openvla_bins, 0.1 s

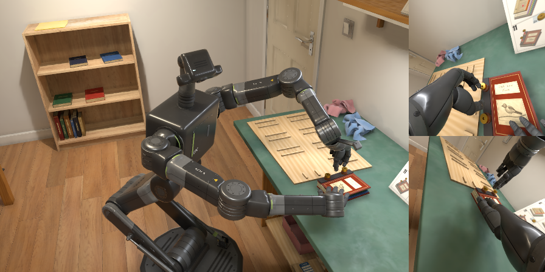R 446 280 1354, 15 72 68, 37 -68 64, 30, tips 55 104 74, 27 143 96, 4 154 101, -18 145 97, -40 123 85. L 522 114 1452, 5 85 52, -71 40 -59, 30, tips 15 -25 124, 24 -69 125, 7 -69 125, -10 -40 66, -22 -39 59. Base. Camera 955, -6 -86 -51

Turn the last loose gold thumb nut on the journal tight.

128 128 128 128 128 128 40 128 128 128 128 128 128 128 128 128 128 128 128 128 128 128 132 127 130 127 117 121 80 128 128 128 128 128 128 128 128 128 128 128 128 128 128 128 128 128 128
